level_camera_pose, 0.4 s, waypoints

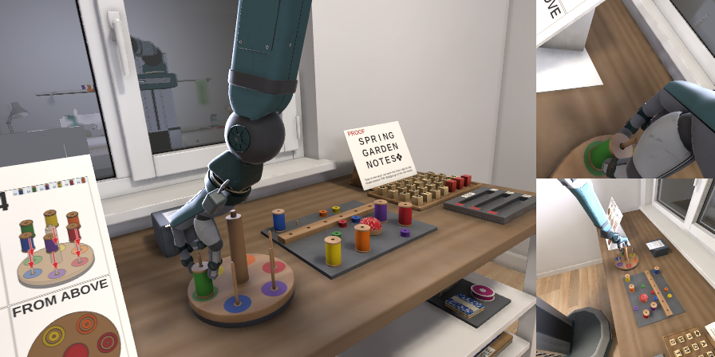R -127 254 441, 0 100 0, -87 0 49, 14, tips 15 27 124, 15 67 125, 6 45 63. Base. Camera 323, -2 26 97, 100 9 0
R468563360500600500413500549014t500500500i500500500m500500500 B500500500

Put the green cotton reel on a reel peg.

R468564360500600500413500549023t500493500i500506500m500499503
